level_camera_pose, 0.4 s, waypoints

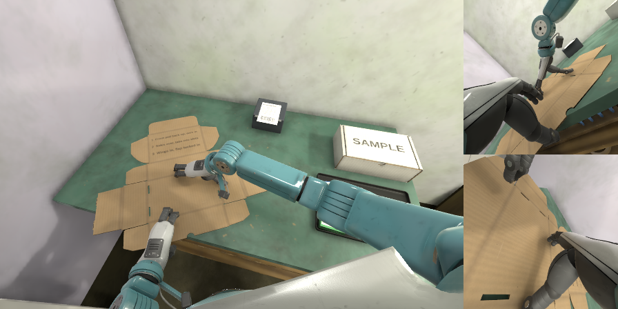R -104 619 376, 3 97 22, -98 -2 21, 96, tips 15 -37 105, 21 130 107, 4 131 108. L -158 578 189, 0 88 47, 1 47 -88, 70, tips 15 -4 124, 21 -89 126, 4 -90 125. Base. Head -15 52. Camera 615, 0 79 62, 100 0 0
R474655344503597522402498521096t500500500i500500500m500500500 L460644297500588547501547412070t500500500i500500500m500500500 B500500500 E500500

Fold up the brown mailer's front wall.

R474657344504598521402500521096t500505505i500495503m500499501 L460645298500588547501547412071m500499500
